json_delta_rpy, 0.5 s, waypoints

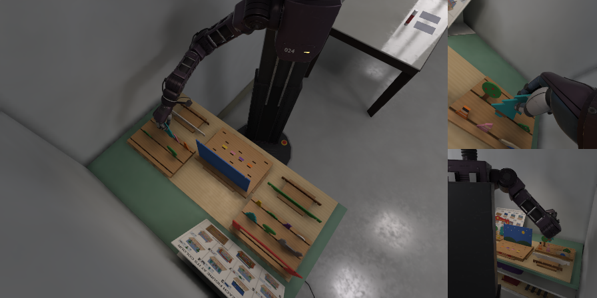R 356 -496 1053, 7 -5 -100, 85 -51 8, 0, tips 12 32 104, 20 44 106, 5 45 106, -8 34 48, -18 35 44. Base. Camera 843 -165 1953, -42 -6 -90, -15 99 0

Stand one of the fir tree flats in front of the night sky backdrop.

{"arm": {"position": {"x": -11.4, "y": 122.5, "z": 21.5}, "rotation": {"roll": -0.9, "pitch": -2.0, "yaw": 0.1}, "thumb": {"thumb_x": 1.6, "thumb_y": 13.4, "thumb_z": -5.1}, "index": {"index_x": -1.9, "index_y": -7.4, "index_z": -2.9}, "middle": {"middle_x": -0.5, "middle_y": -6.6, "middle_z": -3.1}, "ring": {"ring_x": -1.0, "ring_y": 1.0, "ring_z": -1.0}, "little": {"little_x": 0.0, "little_y": 1.0, "little_z": -1.0}}, "base": {"forward": 0.0, "left": 0.1, "turn_left": 0.0}}
